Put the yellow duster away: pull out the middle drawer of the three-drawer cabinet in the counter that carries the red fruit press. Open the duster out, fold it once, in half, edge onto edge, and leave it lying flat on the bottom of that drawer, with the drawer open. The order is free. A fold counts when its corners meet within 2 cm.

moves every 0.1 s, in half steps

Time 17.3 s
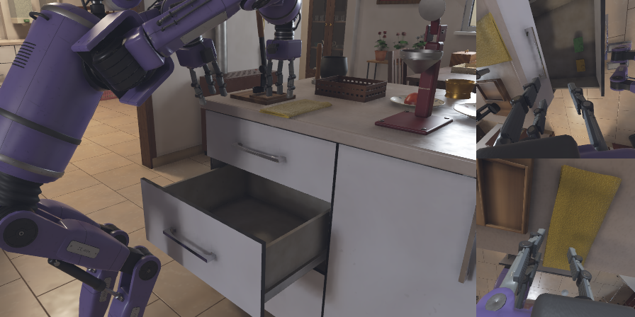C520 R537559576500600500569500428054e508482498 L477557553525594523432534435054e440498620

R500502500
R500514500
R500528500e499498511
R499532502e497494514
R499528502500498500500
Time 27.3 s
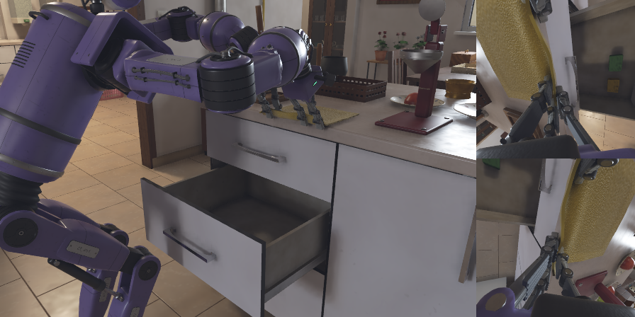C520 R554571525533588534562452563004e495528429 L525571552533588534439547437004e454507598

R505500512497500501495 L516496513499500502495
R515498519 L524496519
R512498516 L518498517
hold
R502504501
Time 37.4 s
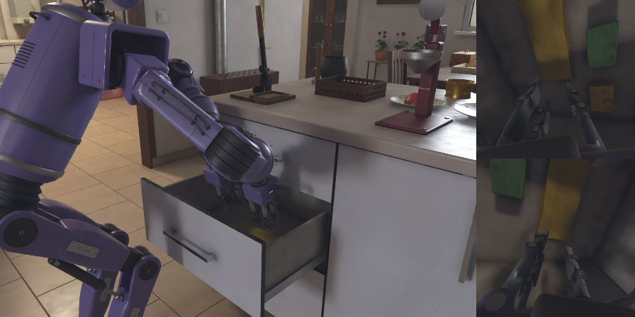C520 R525658534523595521568469566040e496567444 L492658566523595521432531433040e444551613

R502414462 L462414502
R505414462 L461414504
R505414462 L463414505
R504418463 L466420504
R503424465e506380489 L467426503
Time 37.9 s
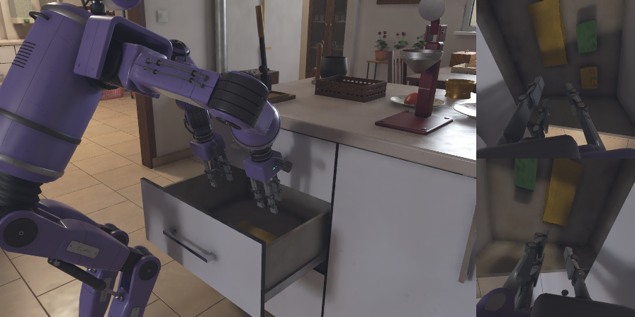C520 R526632522523595522568469566040e500537435 L481632567523595521432531433040e441535623

R503430470e491406486 L469430504e493472510
R501434473e469456470 L471432503e488456518
R501442473e461490459 L473440504e491448513
R503454477 L481452501
R504470484 L486472501
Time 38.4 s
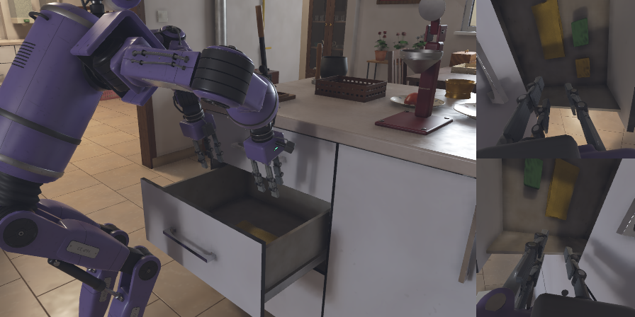C520 R526616516522595522568469567040e493525427 L474616568523595521432531433040e438522628

R506486494 L495488502
hold
hold
hold
L500500500
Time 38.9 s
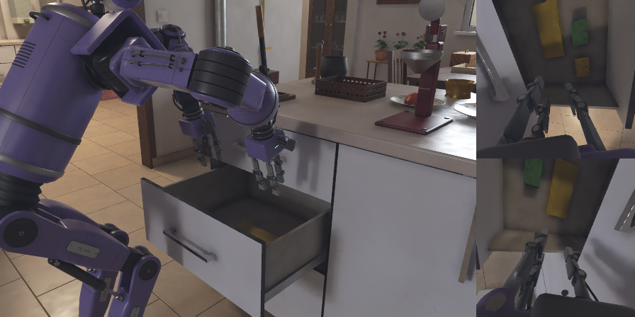C520 R526615515522595521568469566040e492526426 L473615568522595521432531433040e438521629

hold
hold
hold
hold
hold
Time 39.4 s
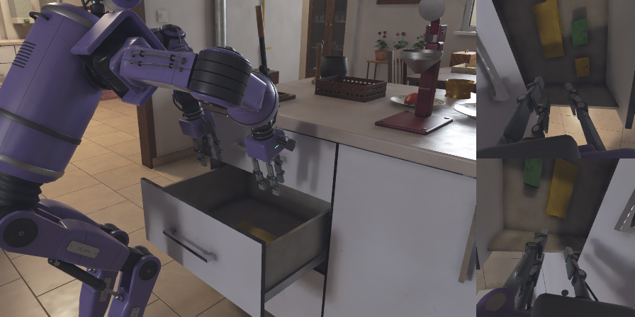C520 R526615515523595521568469566040e492526426 L473615568522595521432531433040e438521629

done
